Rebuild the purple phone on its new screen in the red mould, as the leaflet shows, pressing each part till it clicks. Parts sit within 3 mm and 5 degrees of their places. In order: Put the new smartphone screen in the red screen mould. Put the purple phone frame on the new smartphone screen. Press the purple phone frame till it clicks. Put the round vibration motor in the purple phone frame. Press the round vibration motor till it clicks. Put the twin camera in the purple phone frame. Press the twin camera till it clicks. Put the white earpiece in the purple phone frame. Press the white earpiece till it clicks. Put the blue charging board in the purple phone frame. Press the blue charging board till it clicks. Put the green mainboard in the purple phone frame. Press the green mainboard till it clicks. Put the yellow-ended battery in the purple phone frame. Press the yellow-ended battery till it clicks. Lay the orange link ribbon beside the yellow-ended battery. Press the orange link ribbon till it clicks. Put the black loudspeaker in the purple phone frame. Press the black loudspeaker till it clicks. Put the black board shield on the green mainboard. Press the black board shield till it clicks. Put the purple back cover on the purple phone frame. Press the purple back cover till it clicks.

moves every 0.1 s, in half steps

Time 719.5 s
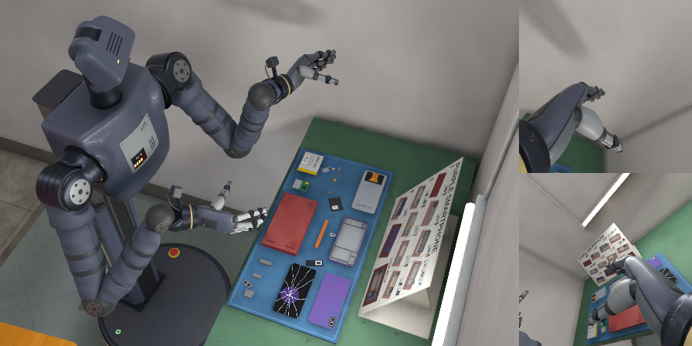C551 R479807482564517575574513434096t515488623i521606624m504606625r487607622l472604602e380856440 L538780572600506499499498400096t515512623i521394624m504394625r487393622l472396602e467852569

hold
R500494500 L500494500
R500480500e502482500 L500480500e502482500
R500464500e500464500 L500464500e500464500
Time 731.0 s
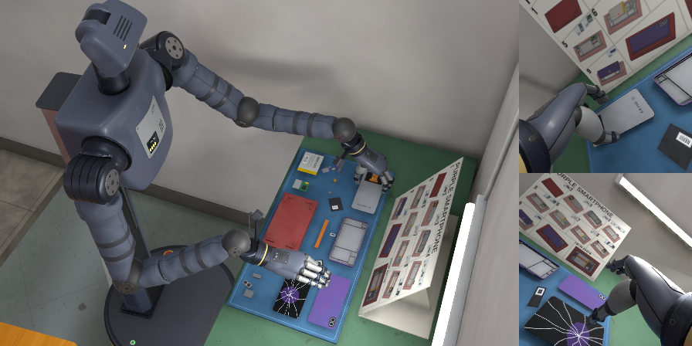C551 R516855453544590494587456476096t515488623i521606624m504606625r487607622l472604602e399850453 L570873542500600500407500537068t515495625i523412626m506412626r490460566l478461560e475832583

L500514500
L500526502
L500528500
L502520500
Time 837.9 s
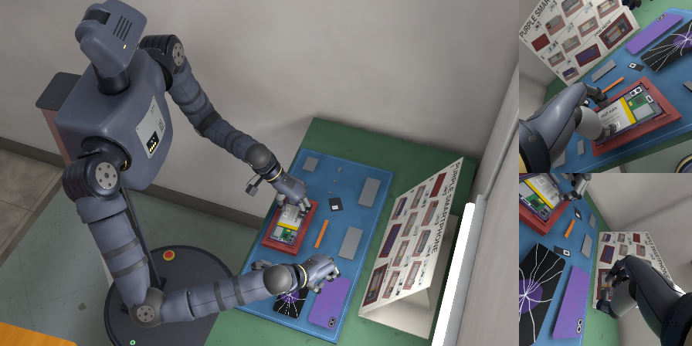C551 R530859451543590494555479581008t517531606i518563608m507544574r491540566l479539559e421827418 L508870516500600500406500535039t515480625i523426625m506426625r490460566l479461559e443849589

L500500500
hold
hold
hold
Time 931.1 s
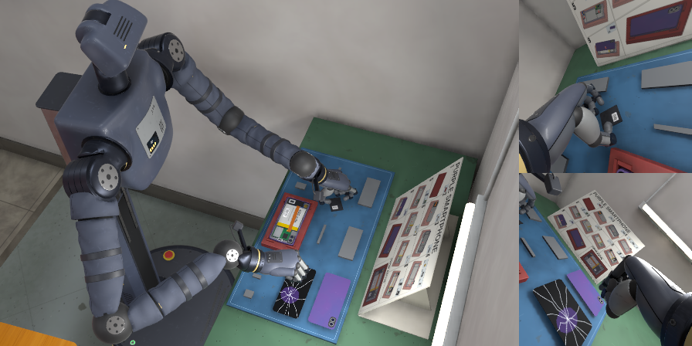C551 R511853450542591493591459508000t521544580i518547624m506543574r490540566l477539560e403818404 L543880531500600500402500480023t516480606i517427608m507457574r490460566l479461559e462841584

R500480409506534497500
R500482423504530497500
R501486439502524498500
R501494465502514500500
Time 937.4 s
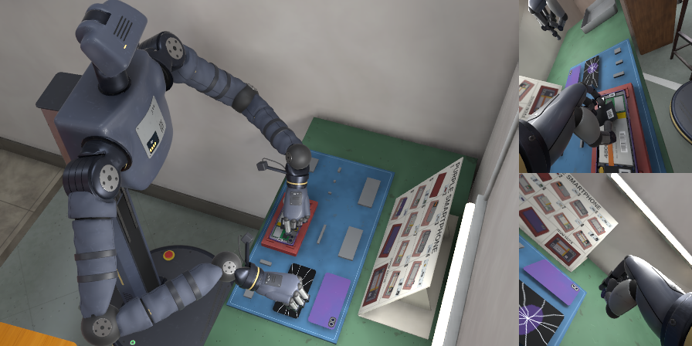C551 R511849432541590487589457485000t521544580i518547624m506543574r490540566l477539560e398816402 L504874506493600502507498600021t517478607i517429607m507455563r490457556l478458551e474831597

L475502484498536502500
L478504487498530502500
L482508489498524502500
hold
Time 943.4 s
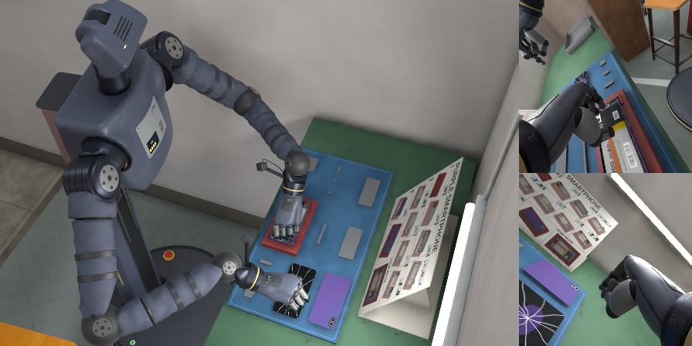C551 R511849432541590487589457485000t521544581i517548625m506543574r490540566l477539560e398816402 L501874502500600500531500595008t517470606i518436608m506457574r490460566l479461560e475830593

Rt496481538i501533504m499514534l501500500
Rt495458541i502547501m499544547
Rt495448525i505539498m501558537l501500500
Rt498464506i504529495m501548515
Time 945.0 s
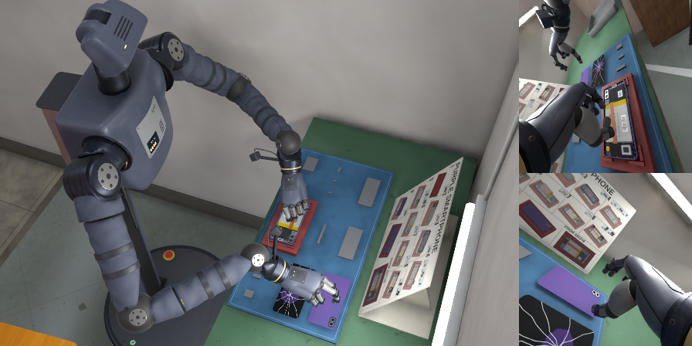C551 R525862443531595492590469471068t515506624i524588625m506590625r490540566l478539560e416827416 L509870515515599493502507600008t517470606i518436608m506457574r490460566l479461560e466831612

R534528523511508533500 L526486553487470484500
R530524522509506531500 L526486553486468486500
R529524520507506531500 L528486552484468486500
R523528515506506523500 L529486554484468488500
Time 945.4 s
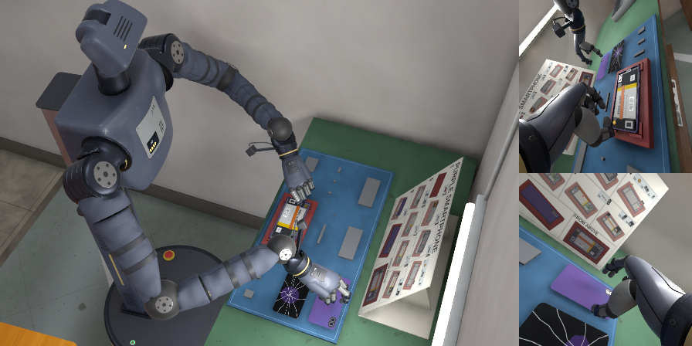C551 R531869447507600498593493465067t515505624i524587625m506588625r490540566l478539560e431826424 L515867527528595487480519596008t517470606i518436608m506457574r490460566l479461560e456830623

R514534510504504514500i500501500 L531486556486468490500
R503526506 L531484556487468492500
R500508500500500502500 L531484556489466494500
L531484556490466498500
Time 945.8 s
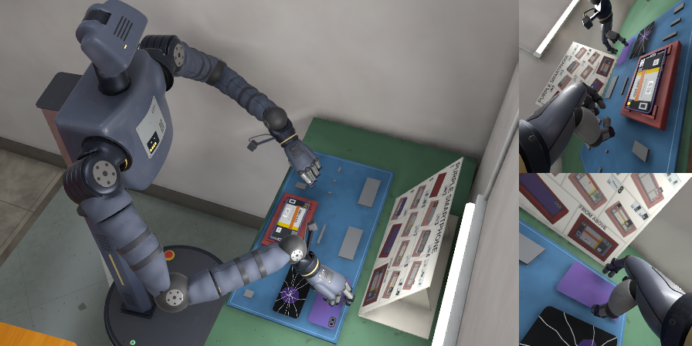C551 R532874449500600500593500463068t515505624i524588625m506588625r490540566l478539560e434826427 L522863539537592485459530586008t517470606i518436608m506457574r490460566l479461560e447830629

L533484556490466500500
L535482557492464501500
L535482557492464501500
R500500500 L533484558492466501500
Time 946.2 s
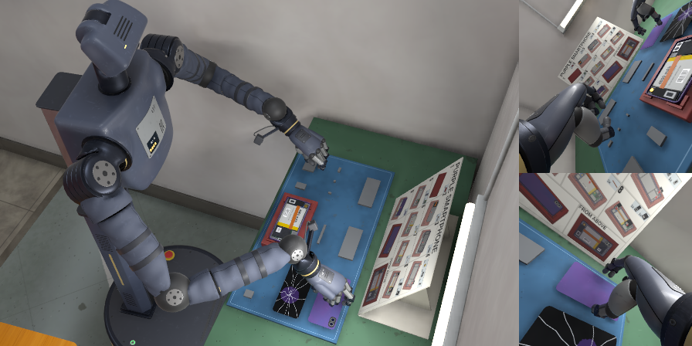C551 R532873449500600500593500463068t515505624i524588625m506588625r490540566l478539560e434826427 L530859551540591489438535570008t517470606i518436608m506457574r490460566l479461560e440833630

L533484556494466499500
L533482558494464499500
L535482557492464499500
L535484557492466499500
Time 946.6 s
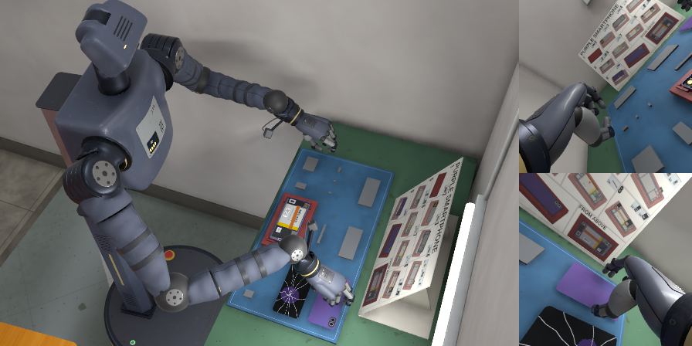C551 R532873449500600500593500463068t515505624i524588625m506588625r490540566l478539560e434826428 L537856564542591494423539550008t517470606i518436608m506457574r490460566l479461560e435837626

L535484557492466499500
L533482558492464499500
L533482556490464500500
L535482555490466498500
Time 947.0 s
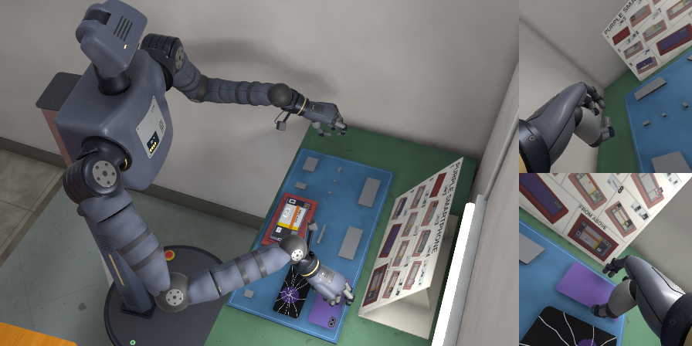C551 R532873449500600500593500463068t515505624i524588625m506588625r490540566l478539560e434826428 L545852577543590498413542525008t517470606i518436608m506457574r490460566l479461560e435841620

L535484555491466497500
L530484550493470497500
L525488541493474497500
L514492526496484499500
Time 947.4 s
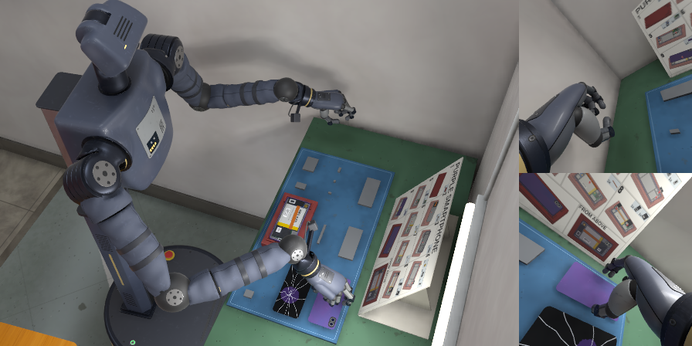C551 R532873449500600500593500463068t515505624i524588625m506588625r490540566l478539560e434826428 L551849588545589502411545503008t517470606i518436608m506457574r490460566l479461560e437844613

hold
hold
hold
hold
R500514500
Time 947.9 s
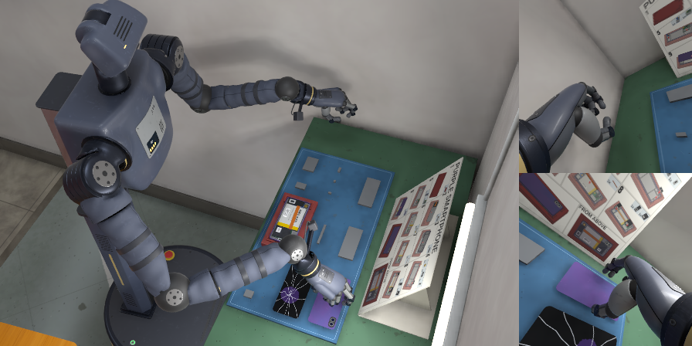C551 R532873449500600500593500463068t515505624i524588625m506588625r490540566l478539560e434826428 L552848589545589503411545500008t517470606i518436608m506457574r490460566l479461560e437844612

R500526500
R498528500
R500520500
R500512500
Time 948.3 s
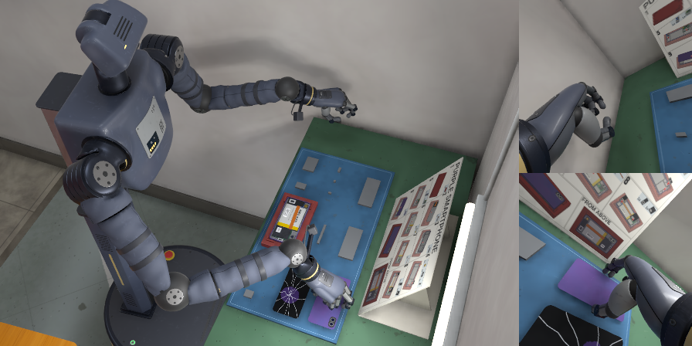C551 R532879449500600500593500463068t515505624i524588625m506588625r490540566l478539560e434828429 L552848589545589503411545500008t517470606i518436608m506457574r490460566l479461560e437844612

hold
hold
Rt500505500i500496500m500496500
Rt500506500i500495500m500495500
Ri500495500
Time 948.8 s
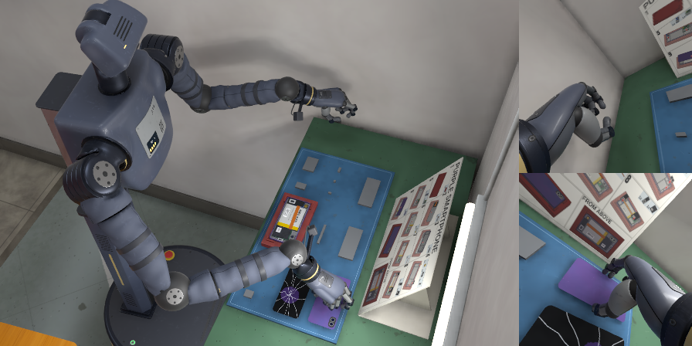C551 R532879449500600500593500463062t515508624i524585625m506585625r490540566l478539560e434828429 L552848589545589503411545500008t517470606i518436608m506457574r490460566l479461560e437844612

Rt500506500i500501500m501501500
Rt500505500
Rt500505500
Rt500502500i500498500m500499500
Rt500506500i500495500m500496500r500500498l501500499
Rt500510500i499493500m500494500r500500497l501500497
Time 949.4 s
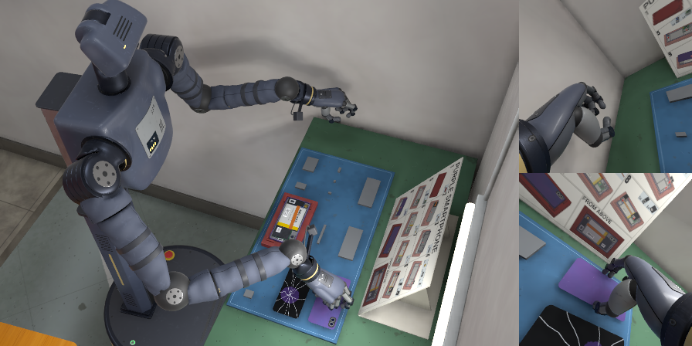C551 R532879449500600500593500463060t515511624i524586625m507586625r490540566l478539560e434828429 L552848589545589503411545500008t517470606i518436608m506457574r490460566l479461560e437844612

Rt500512499m500494500r500500497
Rr500500497l501500497
Rr500500497l501501497
Rr500500497
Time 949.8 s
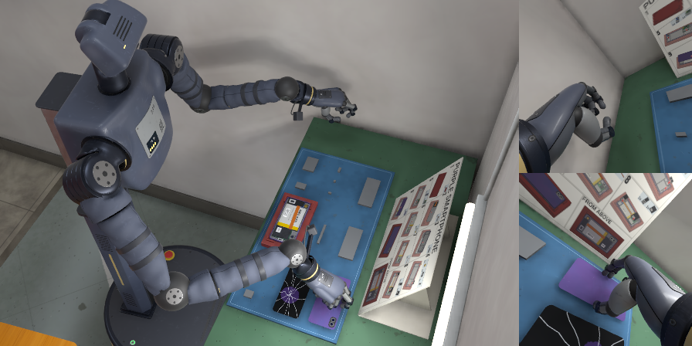C551 R532879449500600500593500463057t515512624i523583625m507585625r490540562l479539556e434828429 L552848589545589503411545500008t517470606i518436608m506457574r490460566l479461560e437844612

Rr500500497l500500498
Rr500500497l500500498
hold
R500494498e501492494
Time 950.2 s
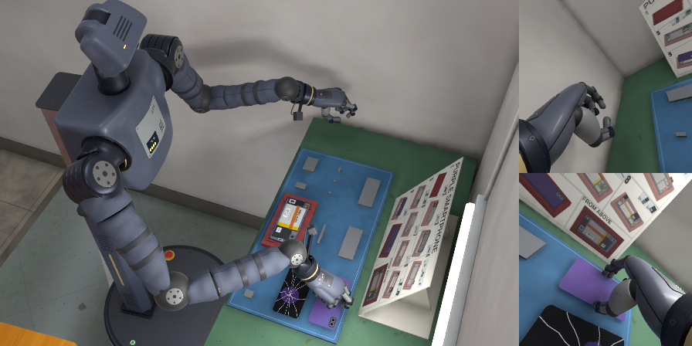C551 R532879449500600500593500463057t515512624i523583625m507585625r490540558l479540553e434828429 L552848589545589503411545500008t517470606i518436608m506457574r490460566l479461560e437844612

R500484500r500501498l500501498e502490490
R500464500500500498500
R495452509501500496500
R483450537502500486500r499502499l500501499
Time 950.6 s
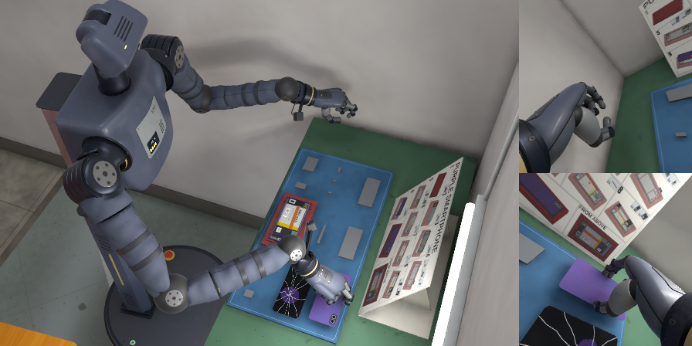C551 R532872450502600500593499463057t515513624i523583625m507586626r491541557l479541551e434826427 L552848589545589503411545500008t517470606i518436608m506457574r490460566l479461560e437844612

R468462568502500473500
R458470583503500465500
R457476590503500465500
R458480594502500471500
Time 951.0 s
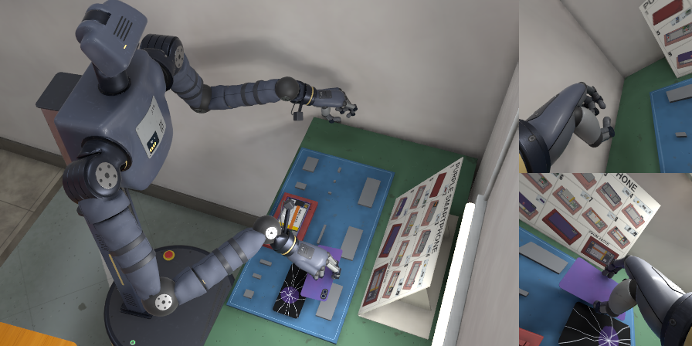C551 R525865466524597502590478463056t515513624i523583625m507586626r490542556l478542551e425833429 L552848589545589503411545500008t517470606i518436608m506457574r490460566l479461560e437844612

R458486598503500479500e478534538
R459492599e495528547
R461496601499500504500e511524559
R465502599499498518500e527518571
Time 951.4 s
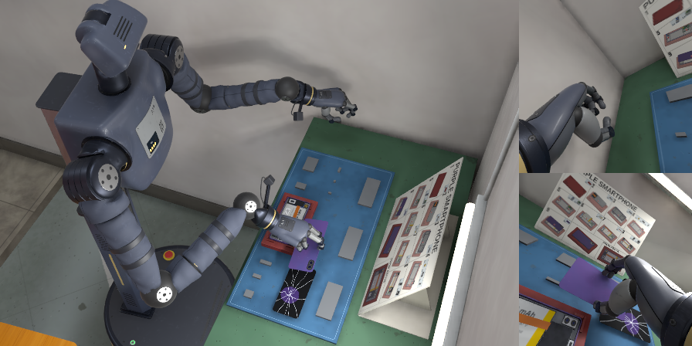C551 R517863487531595502588472462056t515513624i523583625m507586626r490542556l478542551e423840439 L552848589545589503411545500008t517470606i518436608m506457574r490460566l479461560e437844612

R466508596498498529500e538510575
R470512592497500533500
R473512585497500533500
R478514566496500529500
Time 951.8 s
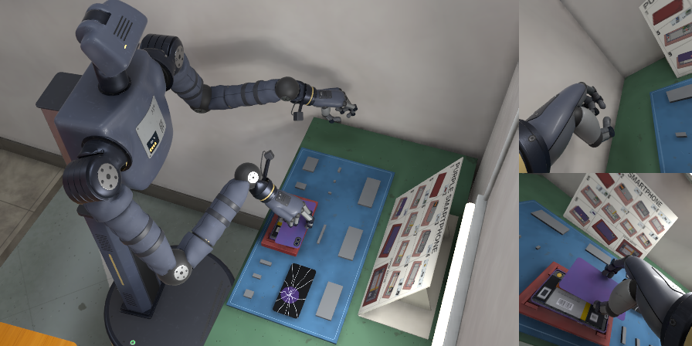C551 R509865507510600501592491463056t515513624i523583625m507586626r490542556l478542551e431841456 L552848589545589503411545500008t517470606i518436608m506457574r490460566l479461560e437844612

R483516547497500521500
R492510524500500510500
hold
hold
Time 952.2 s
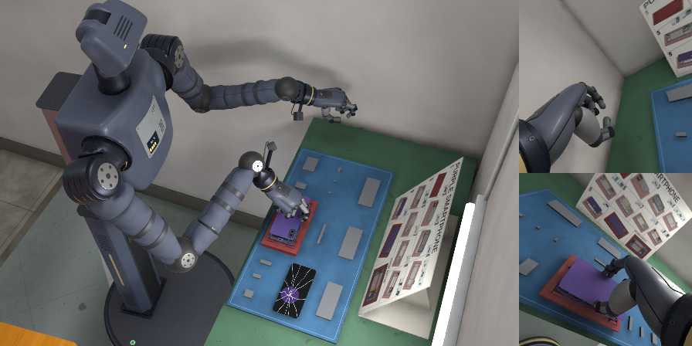C551 R507867513500600500593500463056t515513624i523583625m507586626r490542556l478542551e433841463 L552848589545589503411545500008t517470606i518436608m506457574r490460566l479461560e437844612

hold
hold
hold
R498510500
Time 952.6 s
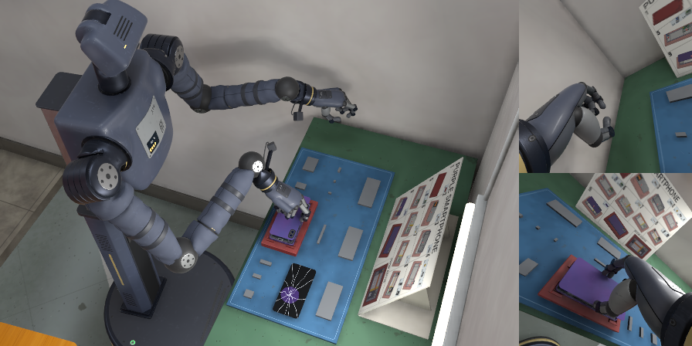C551 R507867513500600500593500463056t515513624i523583625m507586626r490542556l478542551e433841462 L552848589545589503411545500008t517470606i518436608m506457574r490460566l479461560e437844612

R498520500498500502500
R500524498
R502520500
R500516500
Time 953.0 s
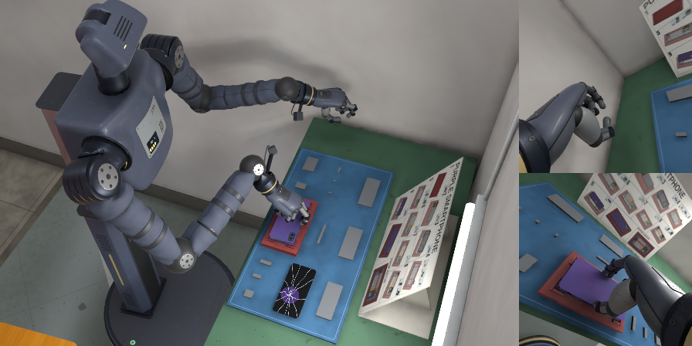C551 R507872513499600499593500463056t515513624i523583625m507586626r490542556l478542551e432842463 L552848589545589503411545500008t517470606i518436608m506457574r490460566l479461560e437844612

R500510500
hold
R500502500t501510499r500501500
Rt501506500i500498500m500495499r500500502l500499501
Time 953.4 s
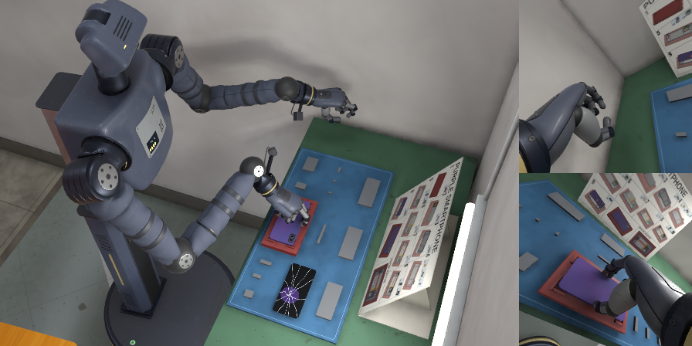C551 R507873513500600499593500463057t515513624i523583625m507586626r490543556l478542551e432842463 L552848589545589503411545500008t517470606i518436608m506457574r490460566l479461560e437844612

Rt501500500i500501500m500499500r500499503l501498505
Rt500495500i500503500m500501500r500498508l501497506
Rt500494500i500504500r500499505l501499507
Rt500494500
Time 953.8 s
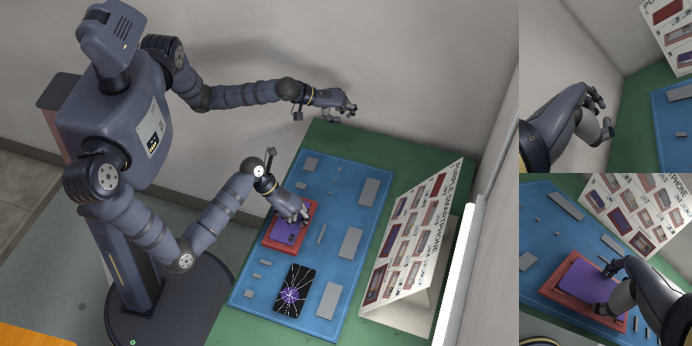C551 R507873513499600499593500463063t515508624i523586626m507586625r490541563l479539558e432842463 L552848589545589503411545500008t517470606i518436608m506457574r490460566l479461560e437844612

Rt500497500i501503500r500500502
Ri501501500m499501500r500500502l500500501
R500498500t500501500r500500502
R500492500t500501500i500499500
R500484500t500504500i500496500m500496500r500499501
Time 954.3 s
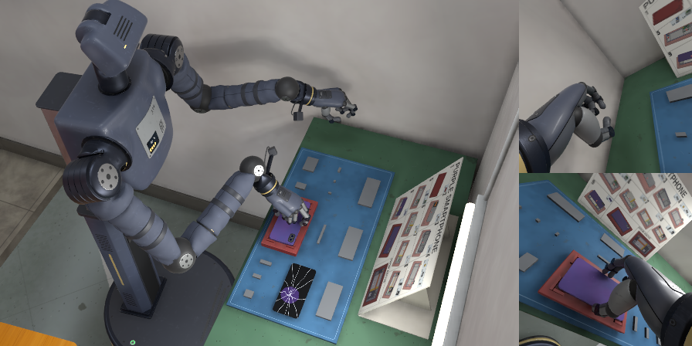C551 R507872513499600499593500463065t515507624i524587626m506587625r490541565l479539559e432842463 L552848589545589503411545500008t517470606i518436608m506457574r490460566l479461560e437844612

R500480498t500505500i499495500m500495500e509494495
R500484498i500495500m501495500
R500492498502502500500t500504500i500495500m500496500
Ri500499500m500498500
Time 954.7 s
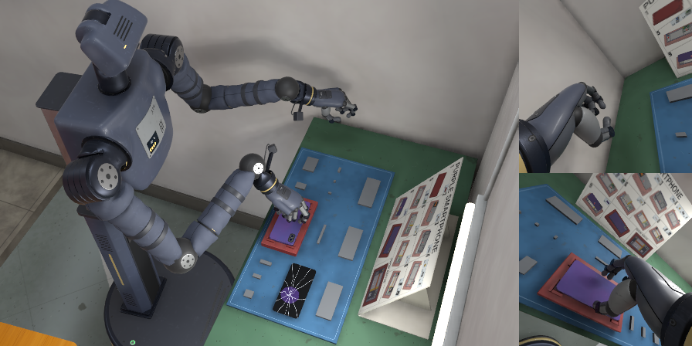C551 R507869513499600500593501462053t515512624i524580626m506581625r490540566l479539559e433841462 L552848589545589503411545500008t517470606i518436608m506457574r490460566l479461560e437844612

R500498500500500500500t500508499i499497499m500496499r500500498l500500498
Rt500501500i500499500m500499500r500500501l501500500
R500500500t500504500i500496500m500497500r500500499l501500500
Rt500498500i500500501m500501500r500500501l500500501
Rt500498500i500501500m500501500
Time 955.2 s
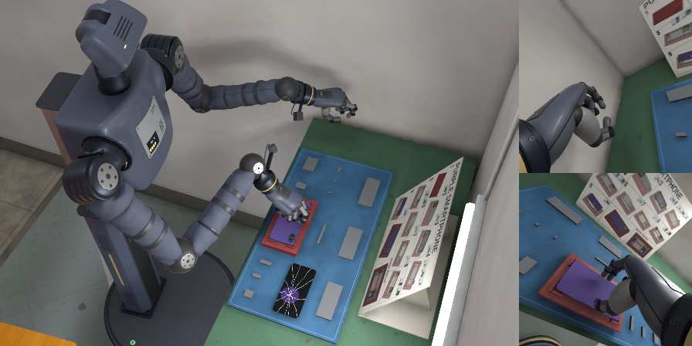C551 R507869513499600500593500462047t515516624i524578626m506578625r490540565l479539559e433841462 L552848589545589503411545500008t517470606i518436608m506457574r490460566l479461560e437844612

hold
R500502500
R500512500500500498500
R498524500
R498526500
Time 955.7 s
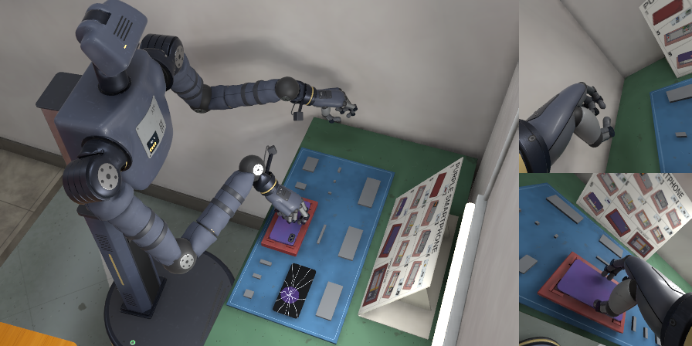C551 R507872513500600500593500462050t515514624i524579625m506579625r490540566l478539559e432842462 L552848589545589503411545500008t517470606i518436608m506457574r490460566l479461560e437844612

R500522500
R500522500
R498530498
R498536498
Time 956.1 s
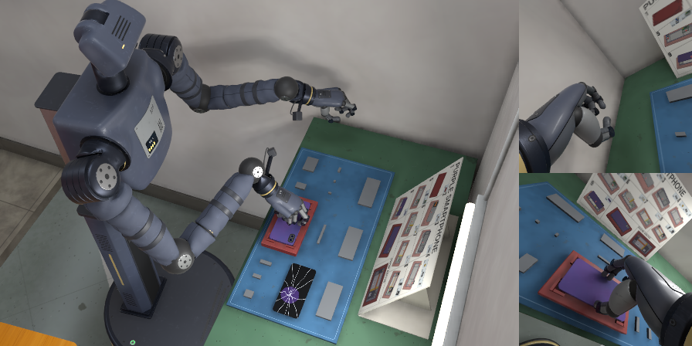C551 R507873513501600500593499462051t513513624i523579625m506579625r490540566l478539559e431842462 L551848589545589503411545500008t517470606i518436608m506457574r490460566l479461560e437844612

R498542498t502501501
R498544498498500502500t503502501
R498540498m501501501
R498524498
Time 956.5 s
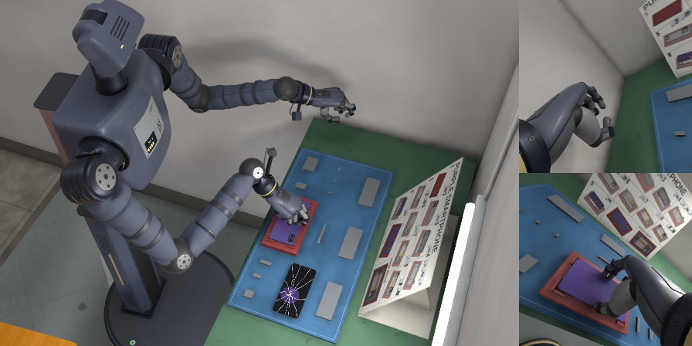C551 R507873513501600501593500462051t513513624i523579625m506579624r490540566l478539559e431842462 L551848589545589503411545500008t517470606i518436608m506457574r490460566l479461560e437844612

R498506498t504503501
R498488498t504503501i501500501m501501502
R498472498e510492496
R498474498t500499500i500499500m500501500
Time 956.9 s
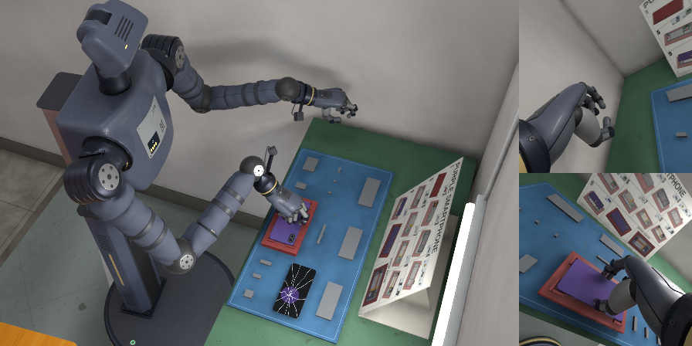C551 R507870513500600500593500462049t517516625i524580626m507580626r490540566l478539559e432842462 L552849589545589503410545500008t517470606i518436608m506457574r490460566l479461560e437844612

R498490498t498498499i499500499m499499499
R500498500
hold
hold
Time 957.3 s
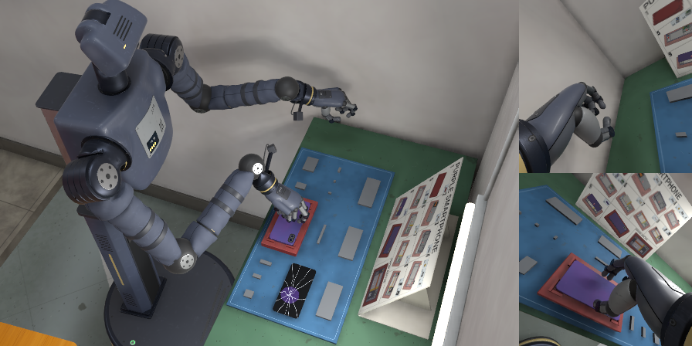C551 R507869513500600500593500462050t515514624i523580625m506579625r490540566l478539559e433841462 L552848589545589503411545500008t517470606i518436608m506457574r490460566l479461560e437844612

hold
hold
R500492500 Lt499508500i499492500
R500484498t500496501i500504501m500505500 Lt498513502i498487500
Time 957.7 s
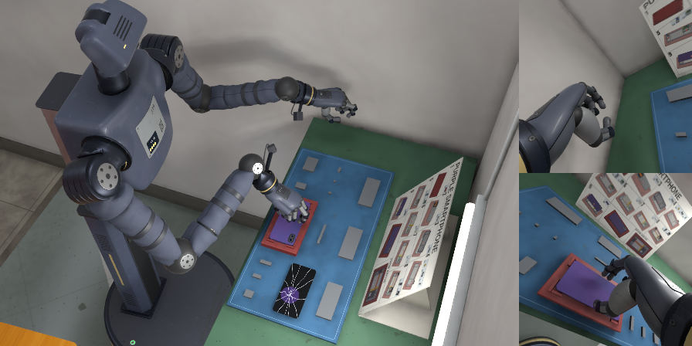C551 R507869513500600500593500462050t515514624i523580625m506579625r490540566l478539559e433841462 L552848589545589503411545500011t517471607i517435608m506457574r490460566l479461560e437844612

R504482485501498494500t500487501i500512501m500513500 Lt499512502
R506486471502498484500t500480500i500520500m500520500 Lt499507500
R509488454504496475500t500479498i500521499m500522500
R511486442505496469500 Lt500501499
